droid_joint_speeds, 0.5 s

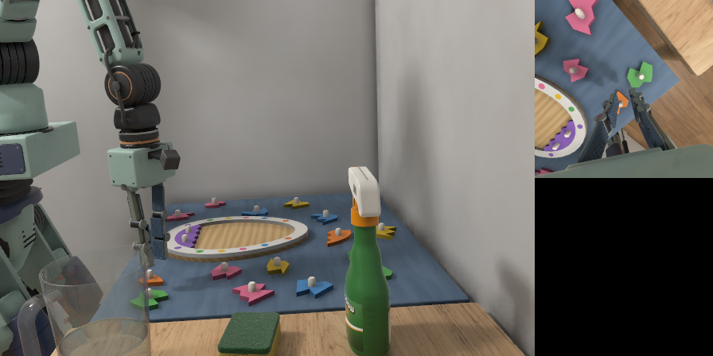R joints 43 38 8 126 -14 17 7, 334 -219 71, 0 1 -100, -50 -87 -1, 25. Torso joints 387. Base. Camera 542 -1088 373, -1 98 -21, 100 -1 -6

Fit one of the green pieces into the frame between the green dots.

[0.17, 0.13, -0.01, -0.18, 0.00, 0.05, -0.06, 0.82, 0.000, 0.000, 0.000, 0.000]
